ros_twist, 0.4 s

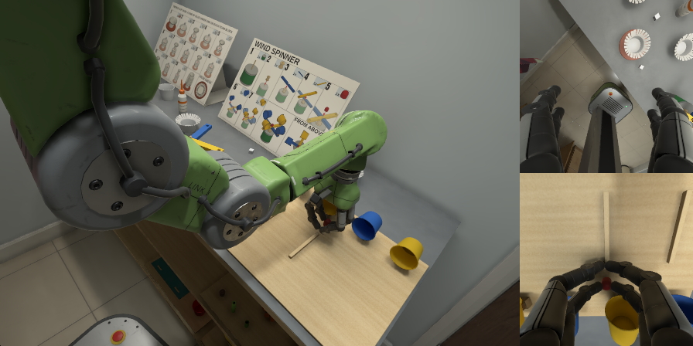R 502 -302 44, 0 0 -100, 17 99 0, 0, tips 18 -9 144, 18 6 142, -18 13 145, -18 -14 145. L 374 394 234, 0 0 -100, 64 -77 0, 126, tips 18 74 147, 18 -74 147, -18 -74 147, -18 74 147. Base. Camera -10 -398 568, 67 38 -63, 57 -81 12

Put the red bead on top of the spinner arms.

right_twist: {linear: {x: -0.001, y: 0.007, z: 0.061}, angular: {x: 0.00, y: 0.00, z: -0.04}}
right_gripper: {position: 0.000}
right_thumb: {thumb_x: 0.000, thumb_y: 0.020, thumb_z: -0.010}
right_index: {index_x: 0.000, index_y: -0.029, index_z: -0.013}
right_middle: {middle_x: 0.000, middle_y: -0.027, middle_z: -0.014}
right_ring: {ring_x: 0.000, ring_y: 0.027, ring_z: -0.014}
left_twist: {linear: {x: 0.000, y: 0.000, z: 0.000}, angular: {x: 0.00, y: 0.00, z: 0.00}}
left_gripper: {position: 0.126}
left_thumb: {thumb_x: 0.000, thumb_y: 0.000, thumb_z: 0.000}
left_index: {index_x: 0.000, index_y: 0.000, index_z: 0.000}
left_middle: {middle_x: 0.000, middle_y: 0.000, middle_z: 0.000}
left_ring: {ring_x: 0.000, ring_y: 0.000, ring_z: 0.000}
cmd_vel: {linear: {x: 0.000, y: 0.000}, angular: {z: 0.000}}
